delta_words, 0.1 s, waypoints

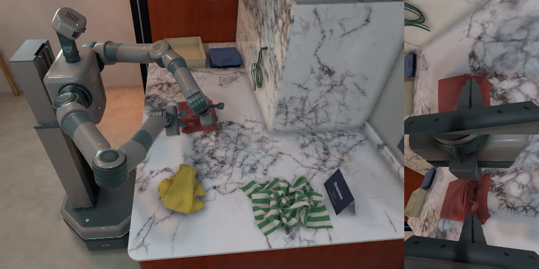R -94 924 1121, 32 67 67, 12 67 -73, 2. L 44 922 1147, 26 80 55, 14 53 -84, 2. Base. Camera 959, 0 66 75, 100 1 0

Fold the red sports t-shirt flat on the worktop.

R left 3 up 8 near 8 tipaway 0 open 18 L left 1 up 9 near 8 tipnear 1 open 18 B500500500
